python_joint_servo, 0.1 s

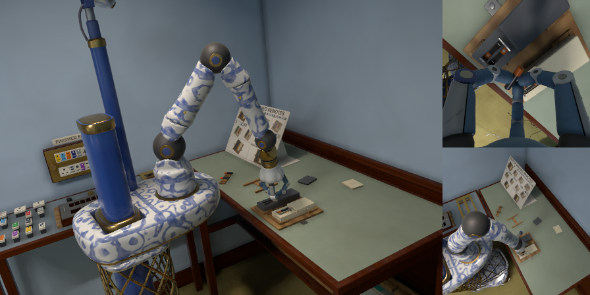R joints 36 30 4 133 32 15 15, 382 -151 76, 17 10 -98, 22 -97 -6, 7, tips 0 -14 132, 8 7 131, -7 7 131. Torso joints 584. Base. Camera -424 -1153 760, 48 81 -34, 83 -55 -13
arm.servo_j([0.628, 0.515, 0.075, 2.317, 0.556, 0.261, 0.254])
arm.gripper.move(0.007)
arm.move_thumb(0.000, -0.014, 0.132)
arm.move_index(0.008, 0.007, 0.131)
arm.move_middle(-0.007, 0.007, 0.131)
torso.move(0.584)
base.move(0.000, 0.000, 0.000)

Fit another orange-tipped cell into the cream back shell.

arm.servo_j([0.750, 0.573, 0.068, 2.259, 0.638, 0.286, 0.278])
arm.gripper.move(0.000)
arm.move_thumb(0.000, -0.009, 0.129)
arm.move_index(0.005, 0.003, 0.128)
arm.move_middle(-0.004, 0.002, 0.127)
